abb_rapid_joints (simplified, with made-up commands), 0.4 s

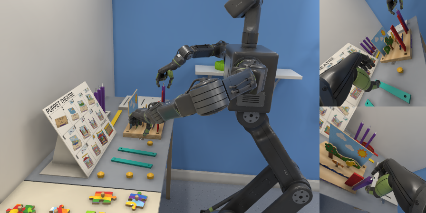R joints 59 87 -59 135 57 -65 57, 403 -317 998, 6 2 -100, 100 -3 6, 25, tips 15 19 124, 15 73 125, 6 45 66, -10 41 59, -22 40 53. L joints 93 62 -122 118 17 -4 62, 450 128 922, 25 -34 -90, -52 74 -43, 45, tips 15 -17 124, 21 -77 125, 4 -77 125, -12 -78 122, -27 -79 109. Torso joints 429. Base. Camera 260 1255 1413, 10 -94 -32, -99 -11 2
T_ROB_R: MoveAbsJ [59.2,87.5,-58.8,135.4,57.3,-64.8,56.6], v10, fine, tool0;
T_ROB_R: g_MoveTo 25.2;
T_ROB_R: Set_thumb [15.5,19.2,124.4];
T_ROB_R: Set_index [14.9,73.4,125.0];
T_ROB_R: Set_middle [6.4,45.5,65.7];
T_ROB_R: Set_ring [-9.9,40.6,58.5];
T_ROB_R: Set_little [-21.8,39.9,52.6];
T_ROB_L: MoveAbsJ [93.4,62.4,-121.7,117.9,16.5,-3.5,61.5], v10, fine, tool0;
T_ROB_L: g_MoveTo 45.1;
T_ROB_L: Set_thumb [15.3,-16.6,124.2];
T_ROB_L: Set_index [21.0,-76.5,125.2];
T_ROB_L: Set_middle [4.1,-76.8,125.2];
T_ROB_L: Set_ring [-12.4,-77.7,121.7];
T_ROB_L: Set_little [-27.3,-79.0,109.1];
Set_torso [428.9];
Set_base [0.0,0.0,0.0];

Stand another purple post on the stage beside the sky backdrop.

T_ROB_R: MoveAbsJ [68.3,77.8,-58.3,127.1,62.5,-73.5,51.6], v150, fine, tool0;
T_ROB_R: g_MoveTo 26.7;
T_ROB_R: Set_thumb [15.5,17.5,124.1];
T_ROB_R: Set_index [15.2,75.5,125.3];
T_ROB_R: Set_middle [6.4,43.2,73.1];
T_ROB_R: Set_ring [-10.0,41.5,64.4];
T_ROB_R: Set_little [-20.8,38.8,59.4];
T_ROB_L: MoveAbsJ [92.8,62.3,-121.4,117.6,16.4,-3.5,61.5], v10, fine, tool0;
T_ROB_L: g_MoveTo 45.4;
T_ROB_L: Set_thumb [15.4,-16.3,124.2];
T_ROB_L: Set_index [20.9,-76.3,125.2];
T_ROB_L: Set_middle [4.1,-76.9,125.2];
T_ROB_L: Set_ring [-12.5,-77.7,121.7];
T_ROB_L: Set_little [-27.2,-79.2,109.4];
Set_torso [430.5];
Set_base [0.0,-0.1,0.0];
